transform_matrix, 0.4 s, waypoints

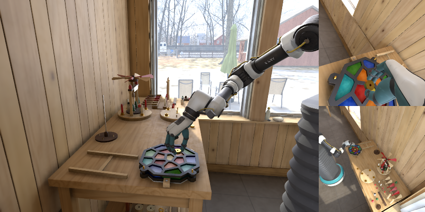R 364 -467 86, 0 -1 -100, 96 -26 0, 20, tips 14 27 124, 24 62 125, 7 63 125, -10 43 56, -22 42 51. Base. Camera 864 56 489, -59 -76 -29, -79 61 0
matrix: 0.264 0.965 -0.004 0.364 0.965 -0.264 -0.006 -0.467 -0.007 -0.003 -1.000 0.086; gripper: 0.020; thumb: 0.014 0.027 0.124; index: 0.024 0.062 0.125; middle: 0.007 0.063 0.125; ring: -0.010 0.043 0.056; little: -0.022 0.042 0.051
base: 0.000 0.000 0.000

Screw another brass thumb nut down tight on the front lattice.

matrix: -0.056 0.998 0.000 0.366 0.998 0.056 -0.001 -0.452 -0.001 0.000 -1.000 0.086; gripper: 0.006; thumb: 0.016 0.038 0.121; index: 0.023 0.055 0.123; middle: 0.007 0.060 0.124; little: -0.021 0.042 0.051
